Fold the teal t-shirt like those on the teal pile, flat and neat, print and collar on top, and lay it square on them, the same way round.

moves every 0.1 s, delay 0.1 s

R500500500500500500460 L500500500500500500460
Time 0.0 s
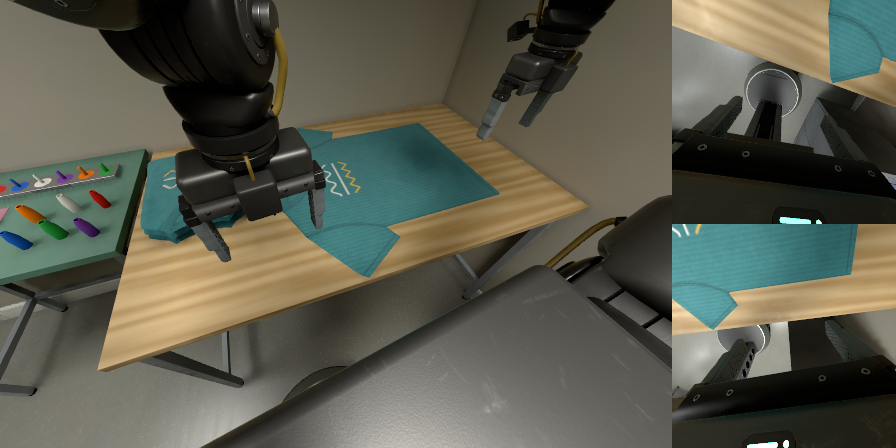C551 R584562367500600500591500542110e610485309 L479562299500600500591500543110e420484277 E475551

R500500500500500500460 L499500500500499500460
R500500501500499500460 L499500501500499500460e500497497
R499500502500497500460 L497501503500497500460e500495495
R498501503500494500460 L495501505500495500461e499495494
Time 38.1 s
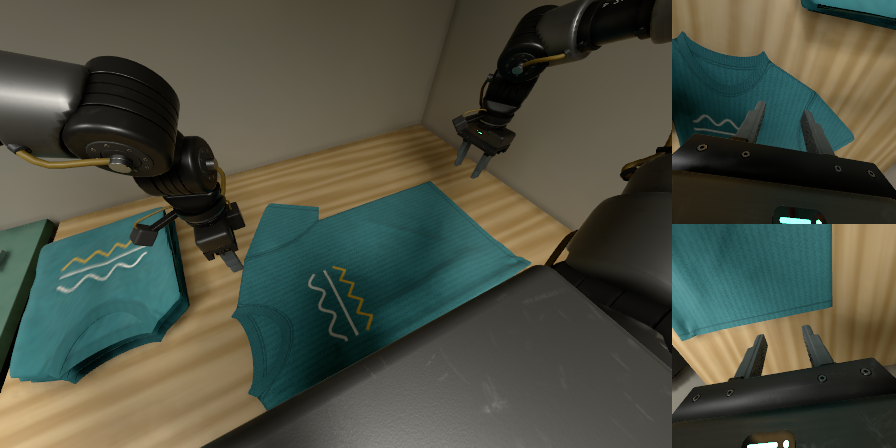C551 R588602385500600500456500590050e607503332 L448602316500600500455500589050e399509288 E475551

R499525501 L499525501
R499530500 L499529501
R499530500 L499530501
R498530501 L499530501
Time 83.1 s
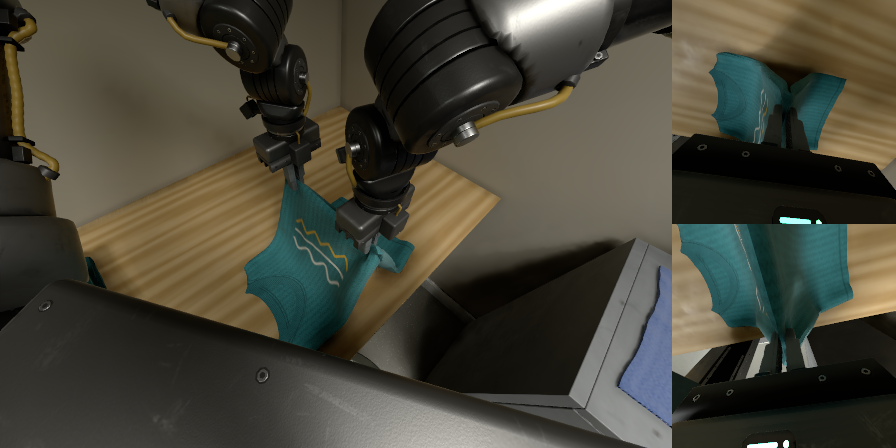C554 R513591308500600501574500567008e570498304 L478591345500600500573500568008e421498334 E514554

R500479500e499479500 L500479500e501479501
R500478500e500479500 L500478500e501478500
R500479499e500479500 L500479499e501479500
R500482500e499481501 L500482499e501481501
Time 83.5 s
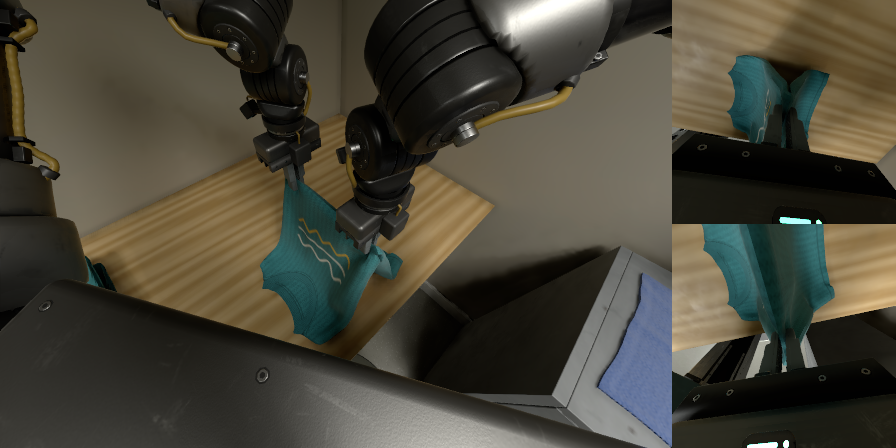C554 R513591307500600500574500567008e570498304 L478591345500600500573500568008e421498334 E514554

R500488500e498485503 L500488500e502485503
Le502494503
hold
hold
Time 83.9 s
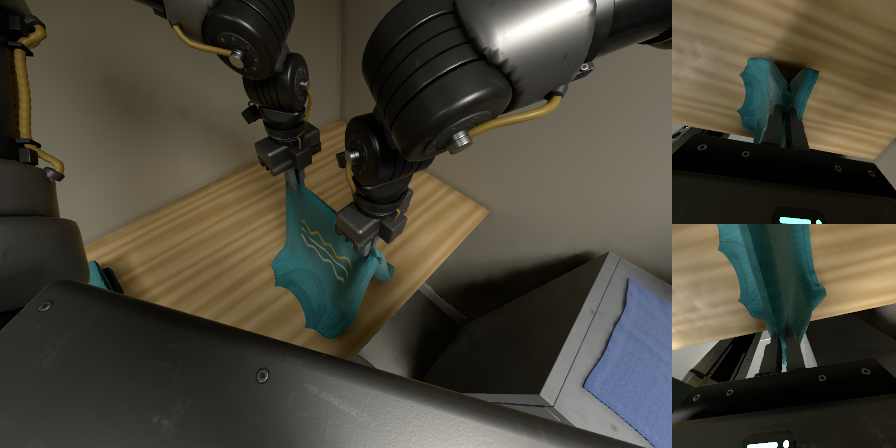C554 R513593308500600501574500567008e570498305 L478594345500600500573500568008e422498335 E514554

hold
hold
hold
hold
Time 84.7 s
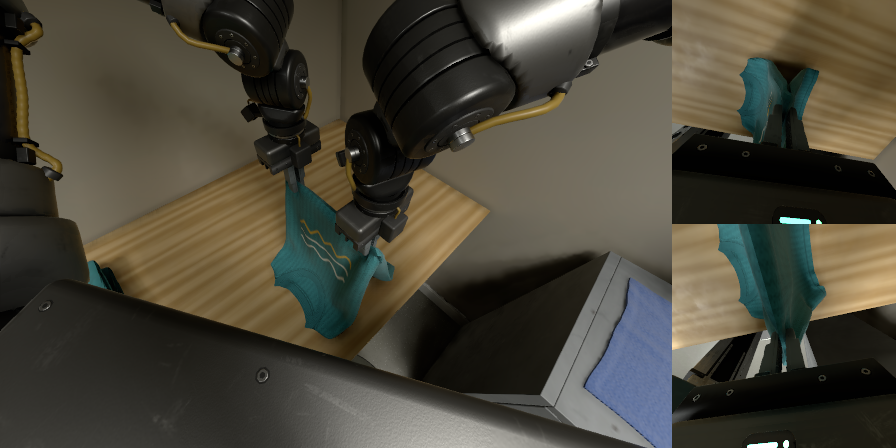C554 R513592307500600500574500567008e570497304 L478592345500600500573500568008e421498335 E514554

R500487499 L500487500
R500484500 L500484500
R501481500 L501481499
R501479499 L501479499
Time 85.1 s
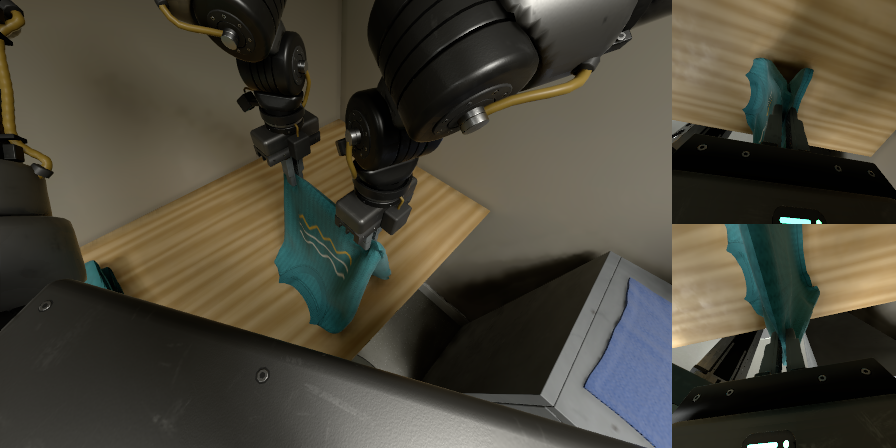C554 R513587308500600501574500567008e571495302 L478587345500600500573500568008e421495333 E514554

R500478499 L500478500
R500478500 L500478500
R500478500 L500478500
R500478500 L500478500
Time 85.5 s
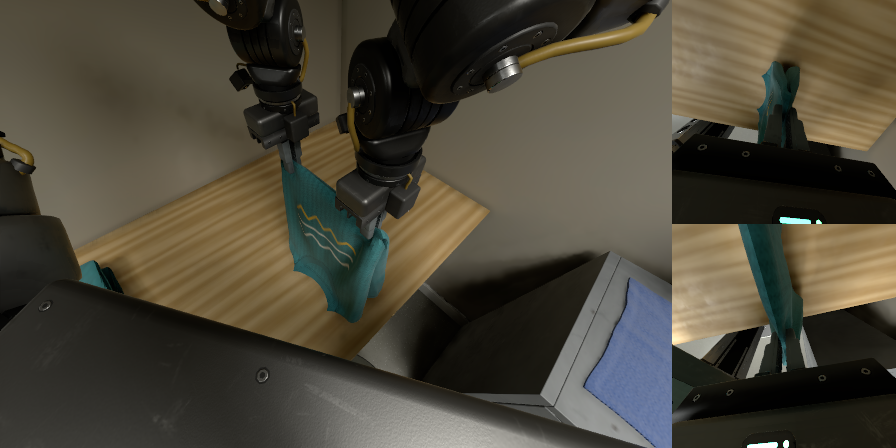C554 R513578308500600501574500567008e572490298 L478578345500600500573500568008e420491329 E514554

R500478500 L500478500
R500478499 L501478499
R500478499e500486486 L500478498500499501500e502487487
R501478499500499500500 L499477498e501486486
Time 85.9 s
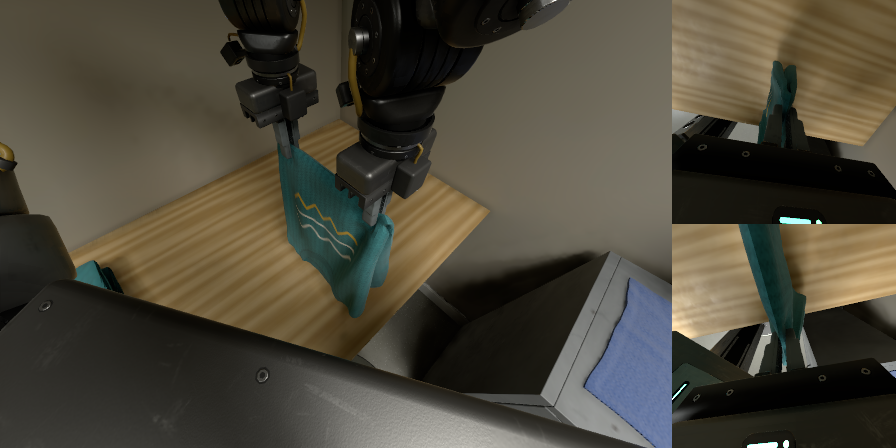C554 R513569307500600500574500567008e574485294 L478569345500600500573500568008e419487325 E514554

R502477498500497500500 L499477495500498500500e499487486
R503477497500496500500 L499477493500496500500
R504479497500496500500 L498479491500495500500
R504482497500495500500 L498481490500495500500
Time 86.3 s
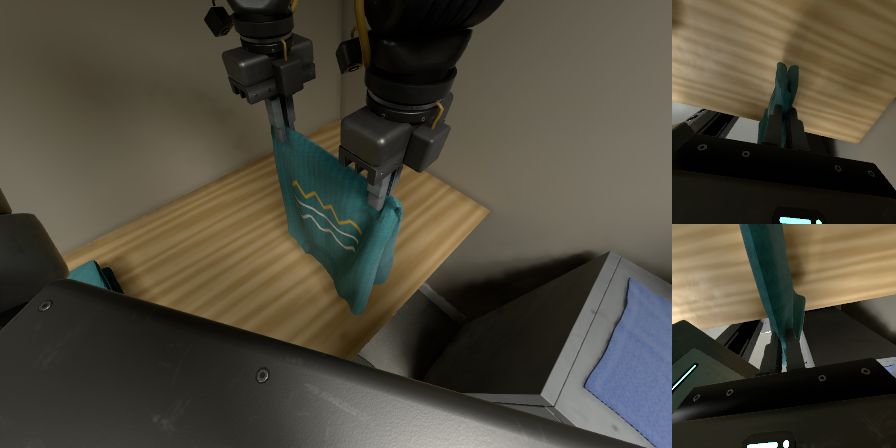C554 R514559307500600501571500570008e574480287 L477560343500600500570500571008e419481320 E514554

R504485496500494500500 L497485489500494500500
R505488496500494500500 L497488487500493500500
R506489496499492499500 L497490485500491500500
R507490496500490499500 L497490482500490500500
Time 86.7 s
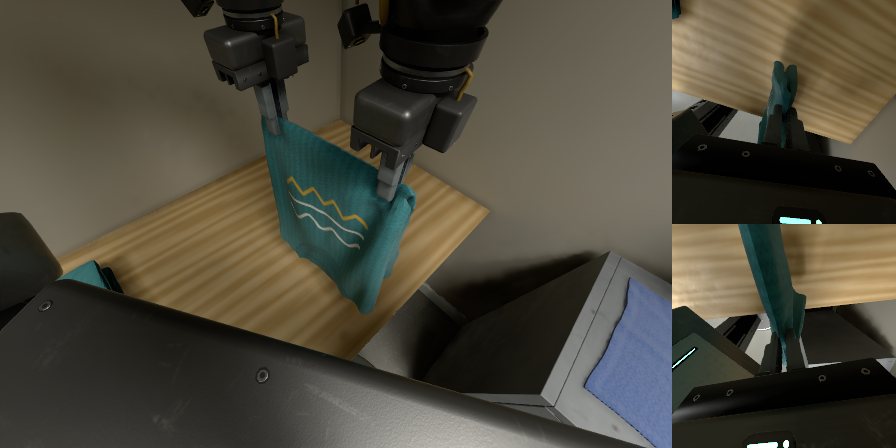C554 R516553305500600500563500577008e577476282 L476553337500600500562500578008e416478315 E514554

R508491495500489500500 L496491479500489500500
R508492495500488500500 L495492477500488500500
R508494496500487500500 L496494477500487500500
R507496496500488500500 L497496478500488500500
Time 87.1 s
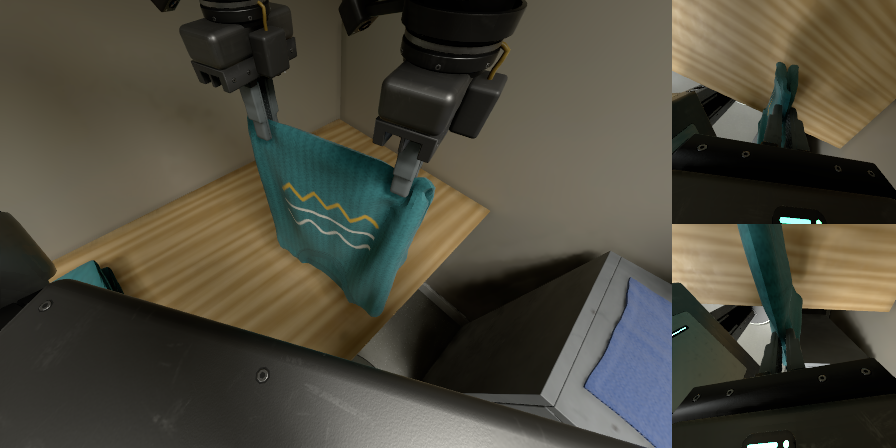C554 R519550303500600500549500587007e580474279 L474550328500600501549500587007e412476311 E514554

R506498497500490500500 L498498482499490500500
R504499498500492500500 L499498486499492500500
R502500499500495500500 L499499491500495500500
R501500499500497500500 L499500494500497500500
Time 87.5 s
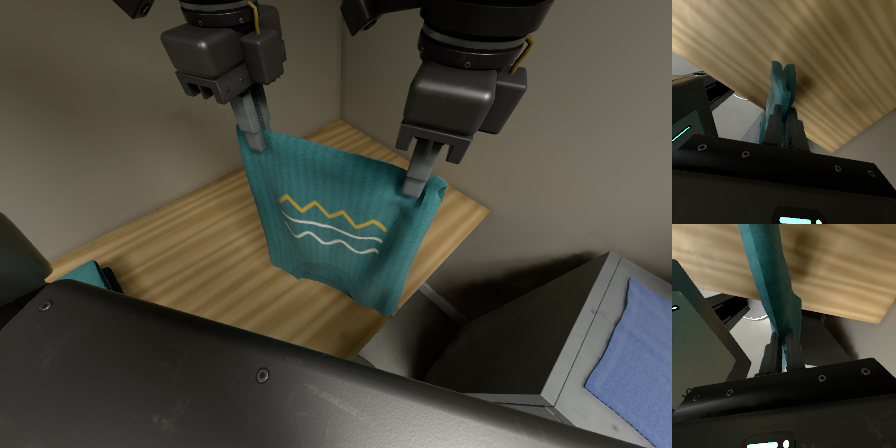C554 R521549302500600500539500592007e582474278 L474549322500600500538500592007e410476310 E514554

L500500497
hold
hold
hold
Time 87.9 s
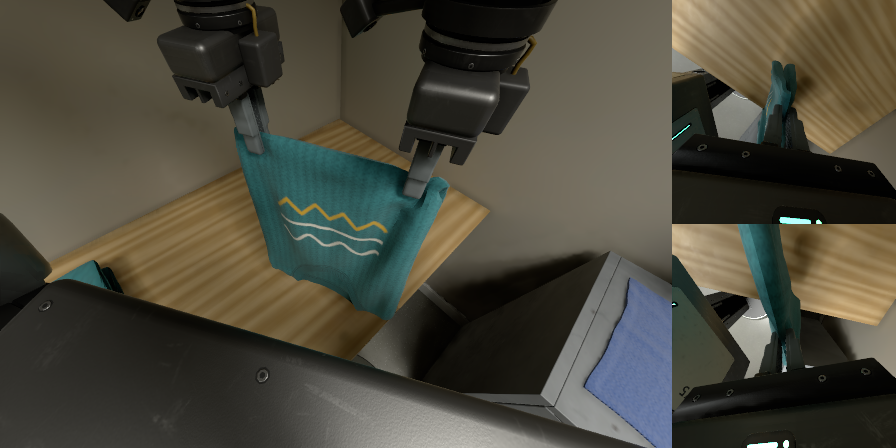C554 R521549302500600501538500593007e582474278 L474549321500600500537500593007e410476310 E514554

hold
hold
hold
hold
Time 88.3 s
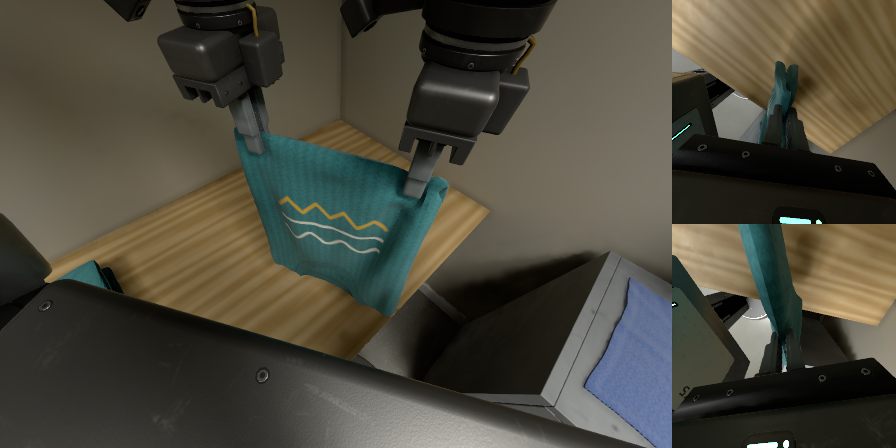C554 R521549302500600501538500592007e582474278 L474549321500600500537500593007e410476310 E514554

hold
hold
hold
hold
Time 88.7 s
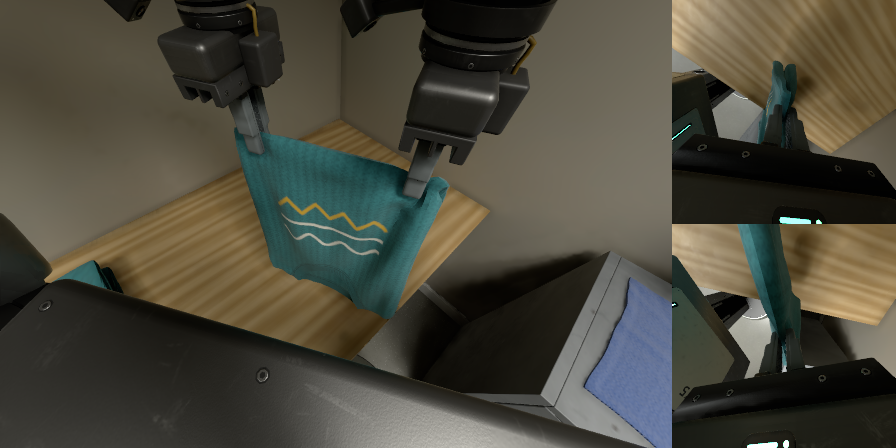C554 R521549302500600501538500592007e582474278 L474549321500600500537500593007e410476310 E514554

hold
hold
hold
hold
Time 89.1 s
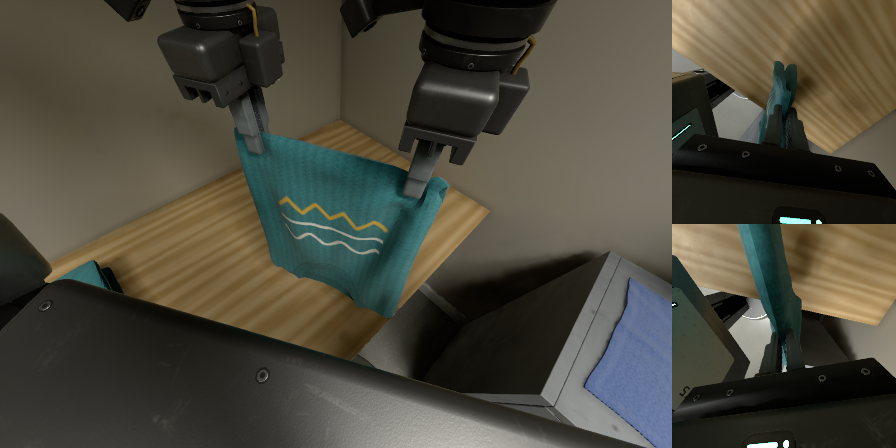C554 R521549302500600500538500592007e582474278 L474549321500600500537500593007e410476310 E514554

hold
hold
hold
hold
hold
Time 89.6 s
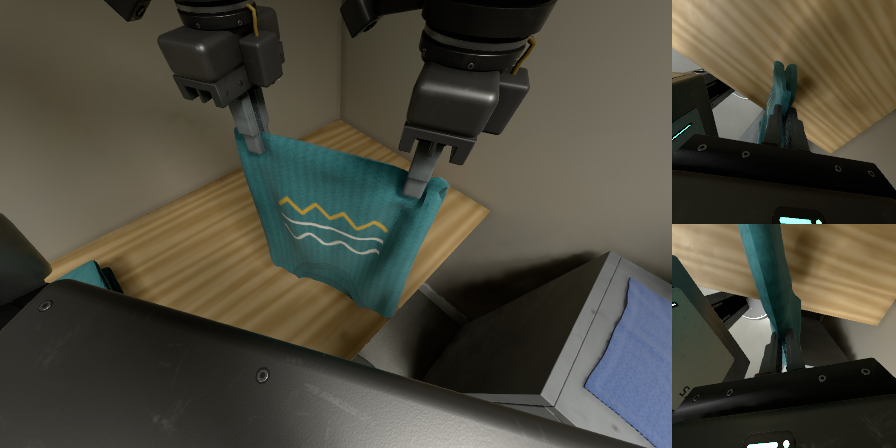C554 R521549302500600500538500592007e582474278 L474549321500600500537500593007e410476310 E514554

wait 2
B495500500
B482500499
R500499498 B466500499
B453500499
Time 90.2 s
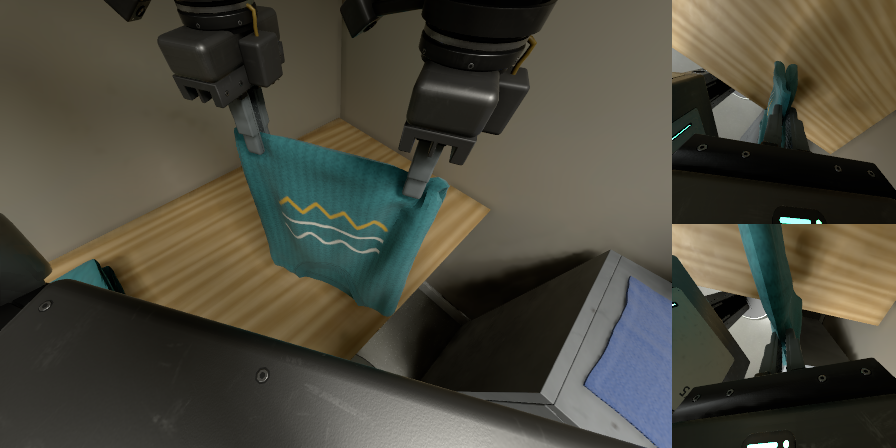C555 R521550302500600500538500592007e581473276 L474550321500600499537501593007e410476308 E514554

B447500500
B448500500
B456500500
B470500500
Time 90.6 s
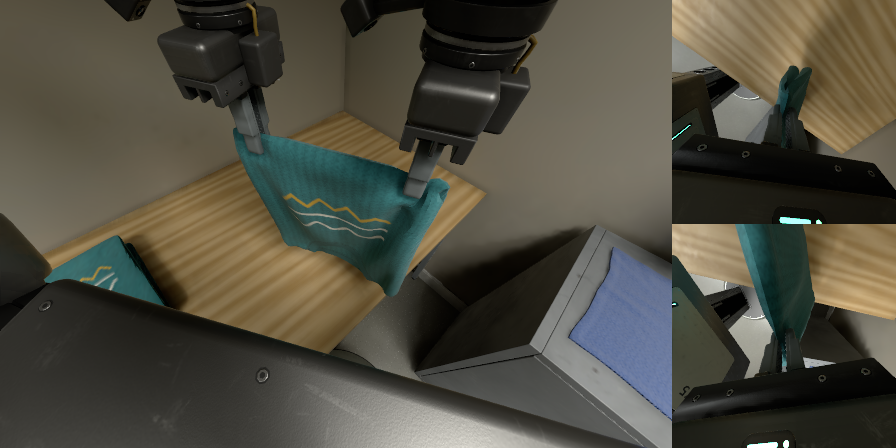C554 R521549302500600501538499592007e582474279 L474549321500600500537500593007e410476311 E514554

B487500500
B498500505
B501500513
B501500523
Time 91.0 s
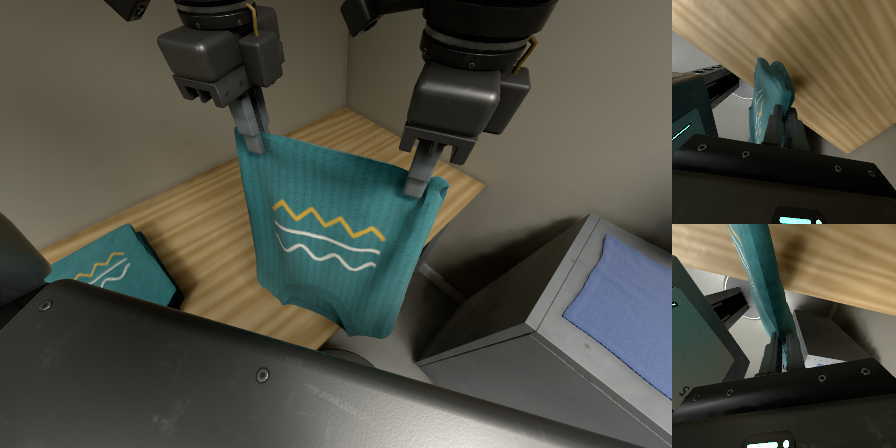C555 R521549302500600501538500592007e581474278 L474549321500600500537500593007e409476309 E514554

L498499497500499500500 B500500533
L497498496 B500500542
R498499499 B500500550
R499500501 L499500501 B500500557
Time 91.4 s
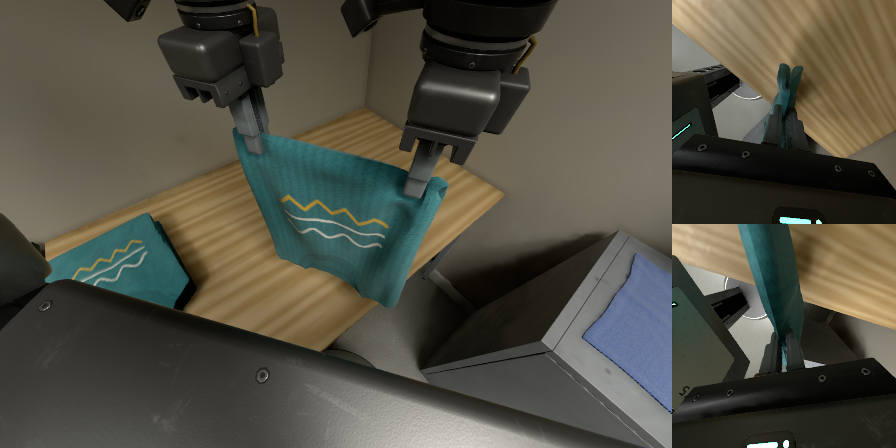C554 R521549302500600501538500592007e582474278 L473549321499600500537500593007e410476310 E514554

B500500564
B500500570
B500500576
R498499498500499500500 B500500580
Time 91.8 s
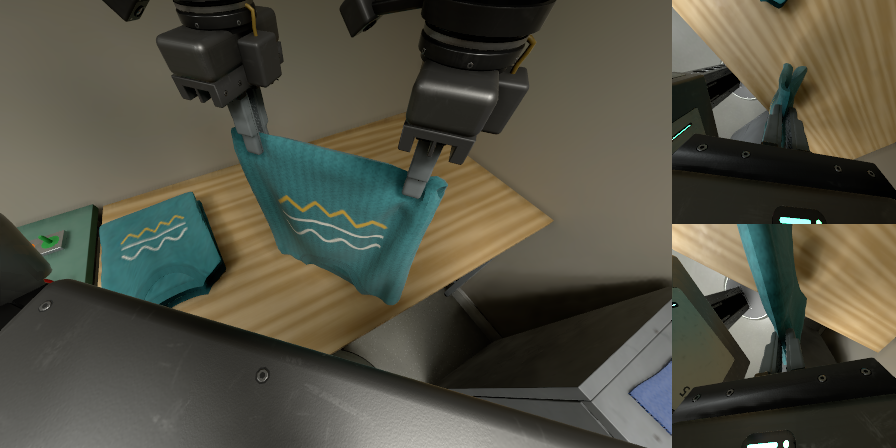C555 R521549302500600500538500592007e581474277 L473549321499600500537501593007e409476309 E514554

B500500582
B500500584
B500500585
B500500583
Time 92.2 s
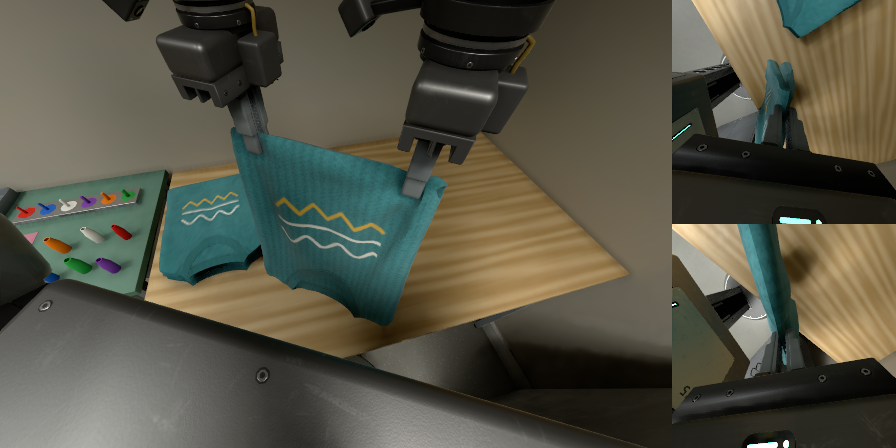C554 R521549302500600500537500593007e582474278 L473549321500600500537500593007e410476309 E514554

L499499499 B500500581
B500500579
B500500574
B500500571
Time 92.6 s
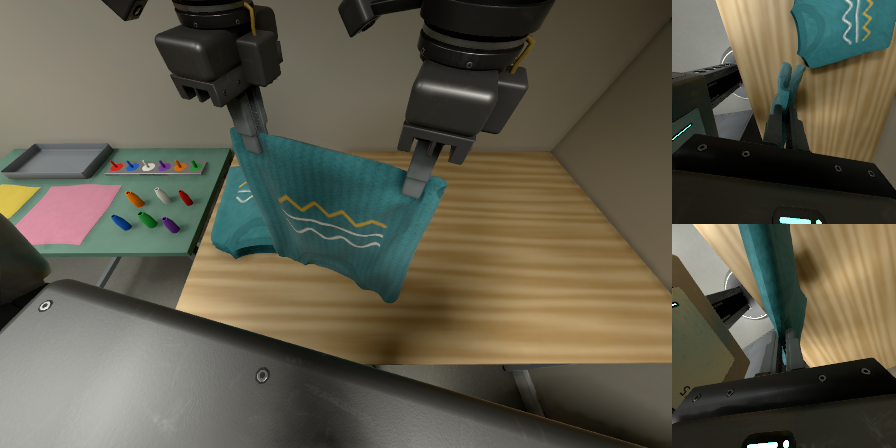C554 R521549302500600500537500593007e582474278 L473549321500600500537500593007e410476309 E514554

B500500564
L501500500 B500500557
B500500550
B500500541
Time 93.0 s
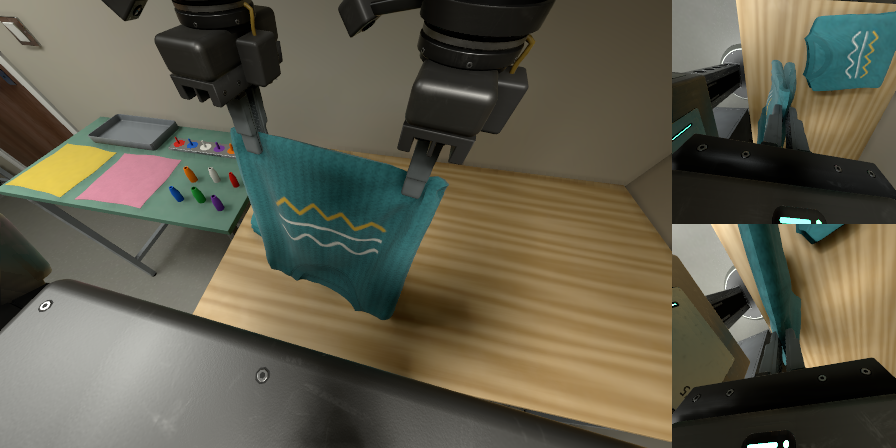C554 R521549302500600500537500593007e582474278 L473549321500600500537500593007e410476309 E514554

R502500500 B500500532
R502500500500500500500 B500500522
L502499500 B500500513
hold
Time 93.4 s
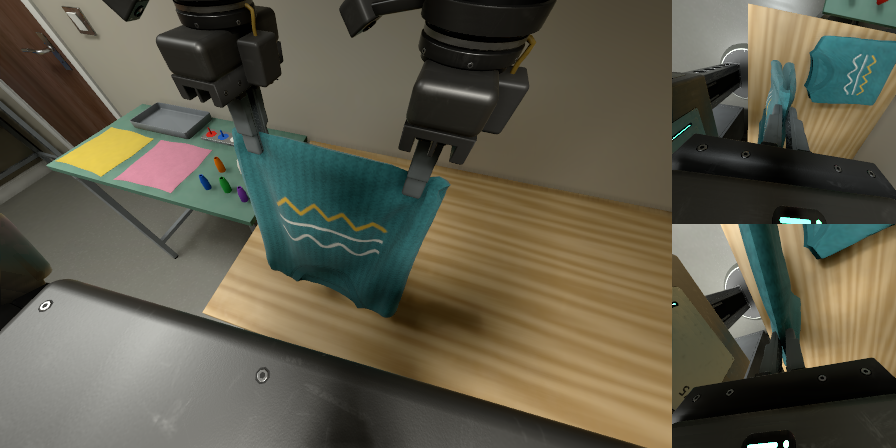C554 R521549302500600500538500593007e582474278 L473549321500600500537500593007e410476310 E514554

hold
hold
hold
hold
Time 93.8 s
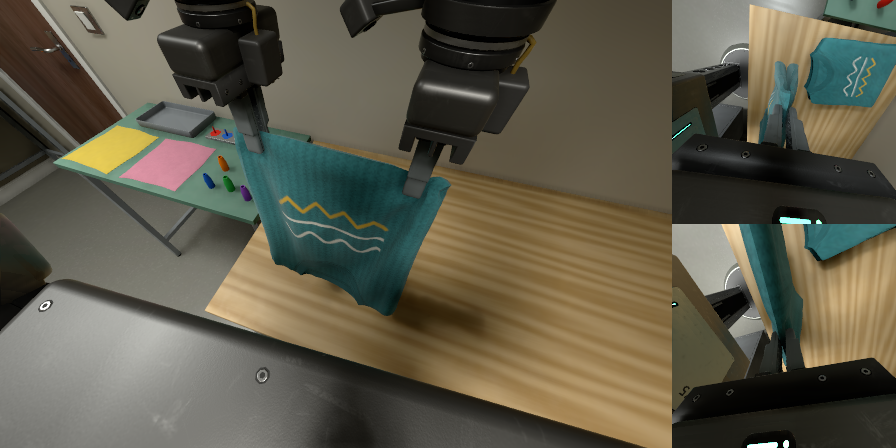C554 R521549302500600500538500593007e582474278 L474549321500600500537500593007e410476310 E514554

hold
hold
hold
hold
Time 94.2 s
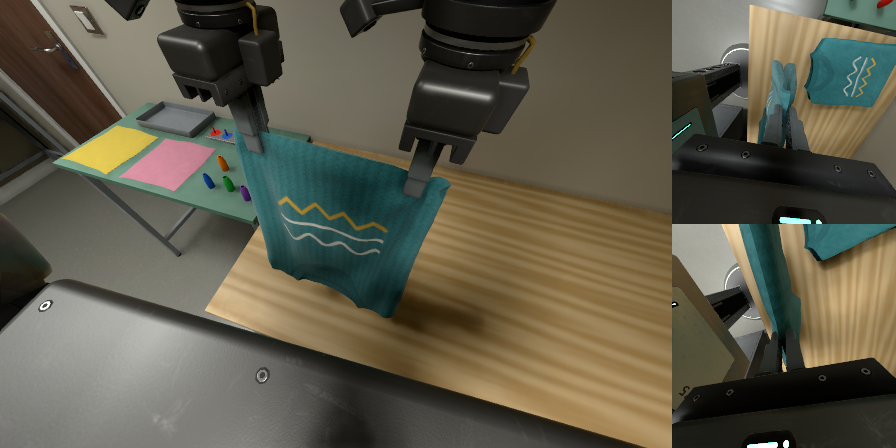C554 R521549302500600500538500593007e582474278 L474549321500600500537500593007e410476310 E514554

hold
hold
hold
hold
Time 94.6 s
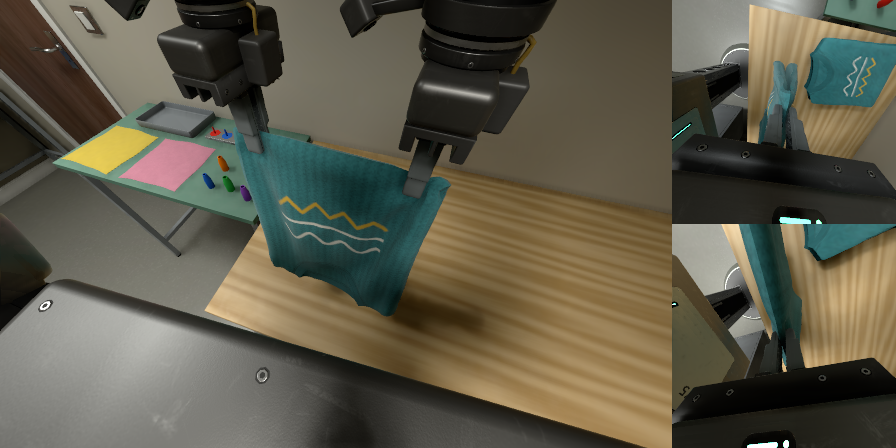C554 R521549302500600500538500593007e582474278 L474549321500600500537500593007e410476310 E514554

hold
hold
hold
hold
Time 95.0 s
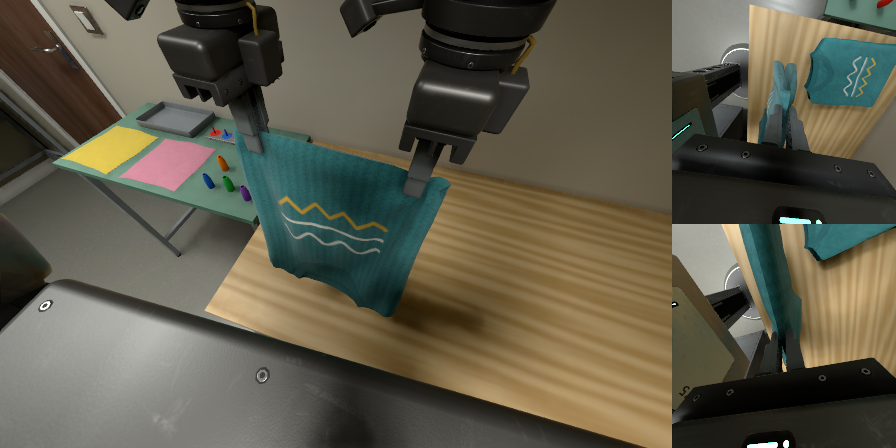C554 R521549302500600500538500593007e582474278 L473549321500600500537500593007e410476310 E514554

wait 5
B506500504
B519500512
B535501522
B548501529
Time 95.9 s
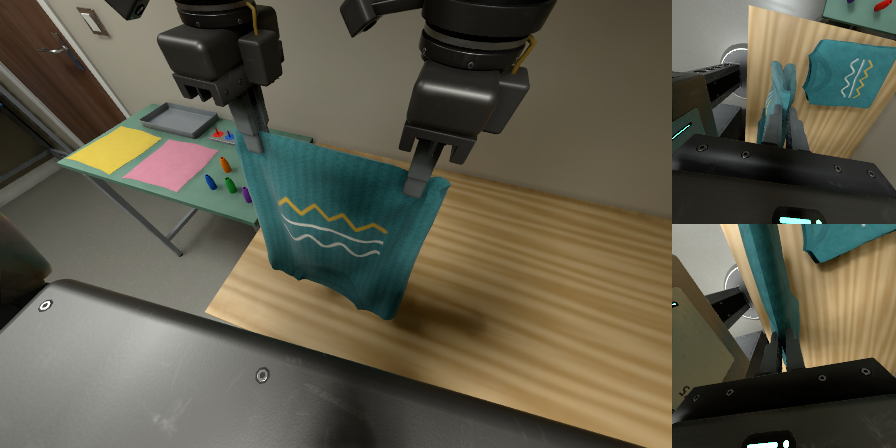C554 R521549303500600501538499593007e582474278 L474549322500600501537500593007e410476311 E514554

B556502533
B558502534
L499500500 B555502533
B547501527
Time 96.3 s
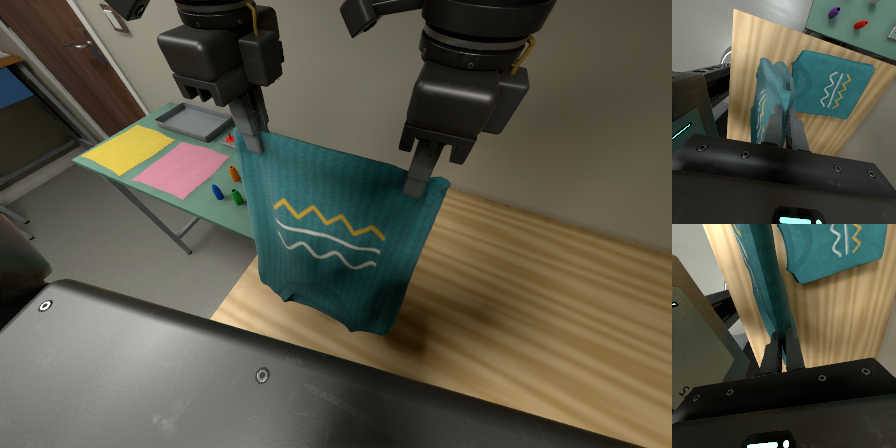C555 R521549302500600500538500593007e581474273 L473550321499600499537501593007e410476306 E514554

B534501520
B517500510
hold
hold
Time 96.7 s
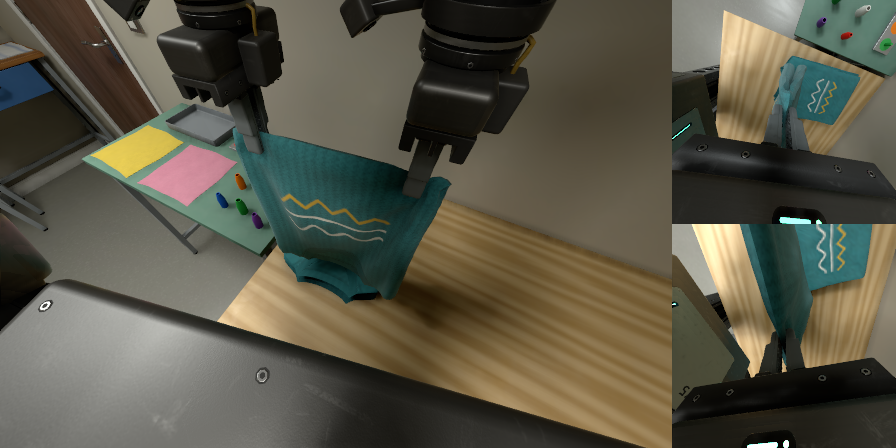C555 R521549302500600500538500593007e582473276 L473550321500600499537501593007e410476308 E514554

hold
hold
hold
hold
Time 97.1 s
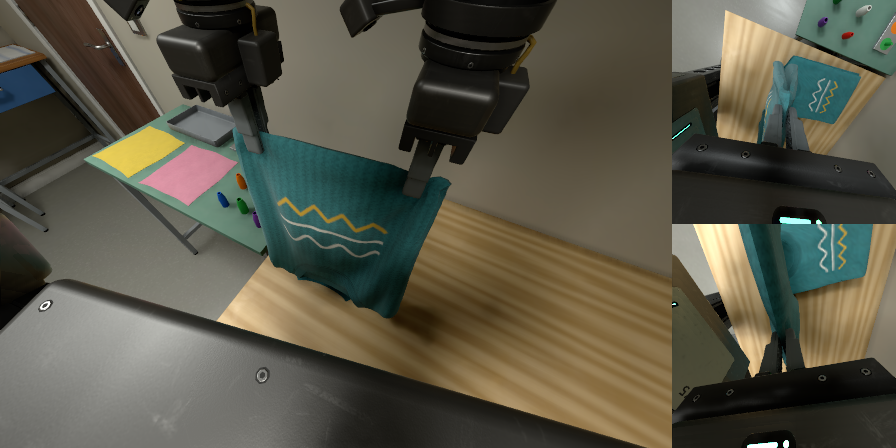C554 R521549302500600501538500593007e582474278 L473549321500600500537500593007e410476310 E514554

hold
hold
hold
hold
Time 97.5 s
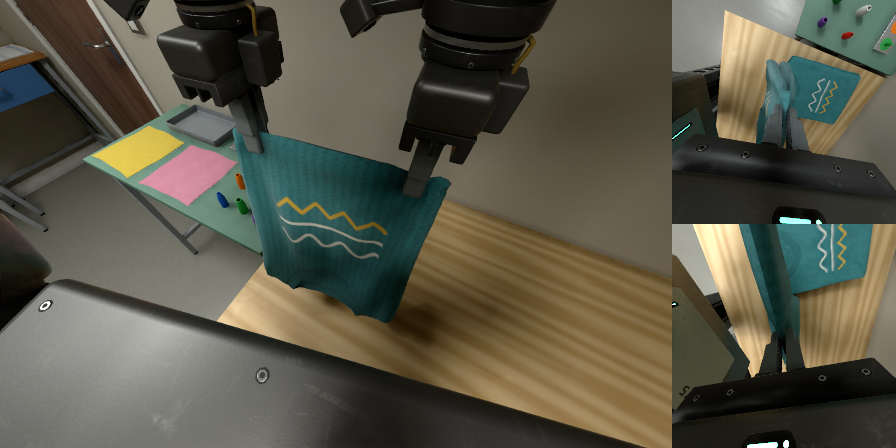C554 R521549302500600500538500593007e582474278 L473549321500600500537500593007e410476310 E514554

hold
hold
hold
hold
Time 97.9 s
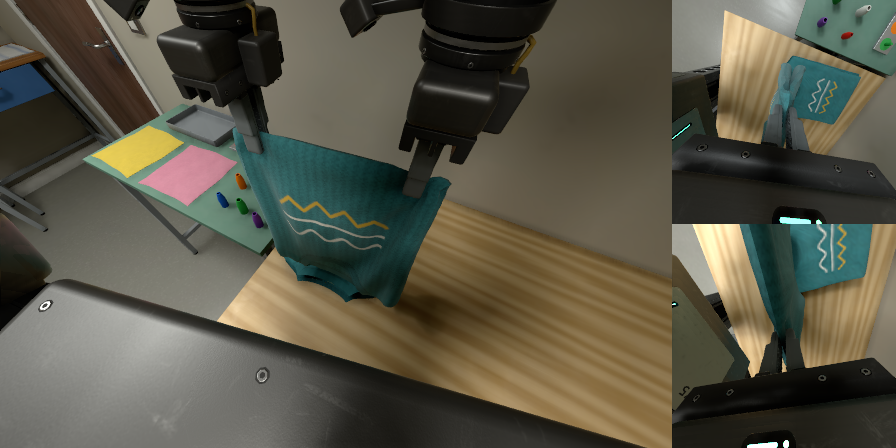C555 R521549302500600500538500593007e582474278 L473549321500600500537500593007e410476309 E514554

hold
hold
hold
hold
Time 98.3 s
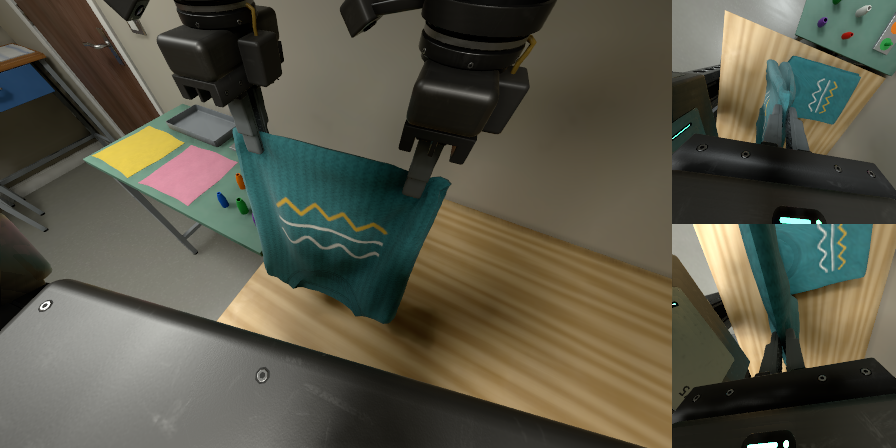C554 R521549302500600500538500593007e582474278 L473549321500600500537500593007e410476310 E514554

hold
hold
hold
hold
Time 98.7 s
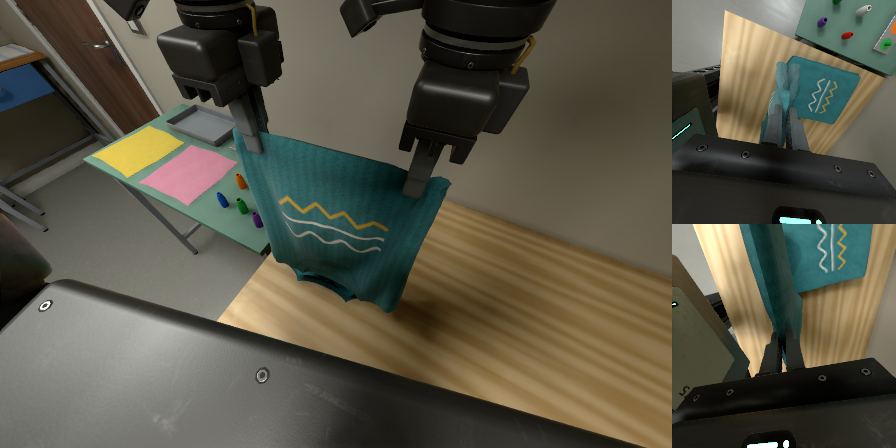C554 R521549302500600500538500593007e582474278 L473549321500600500537500593007e410476310 E514554

hold
hold
hold
hold
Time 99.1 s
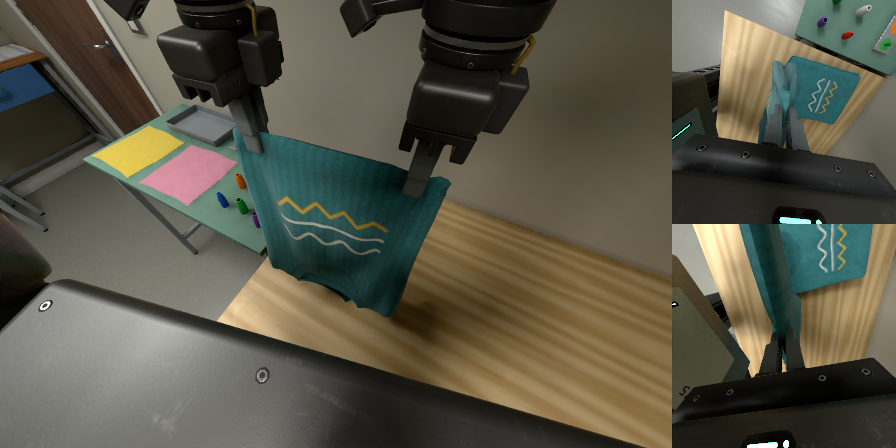C554 R521549302500600500538500593007e582474278 L473549321500600500537500593007e410476310 E514554

hold
hold
hold
hold
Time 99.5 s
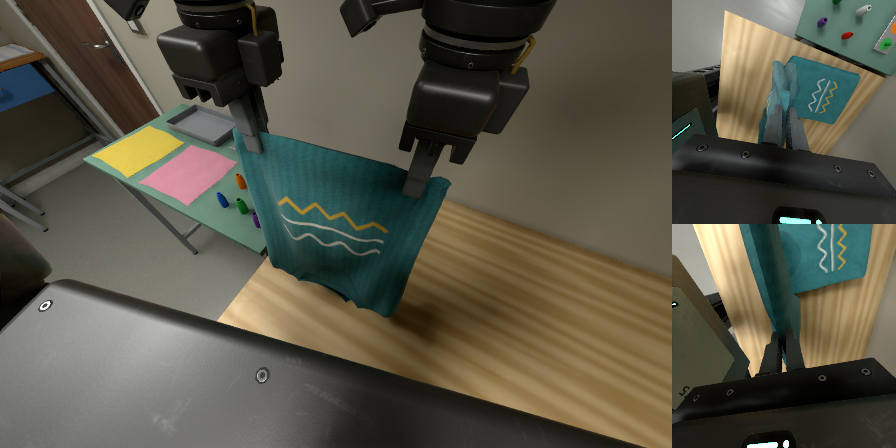C554 R521549302500600500538500593007e582474278 L473549321500600500537500593007e410476310 E514554

hold
hold
hold
hold
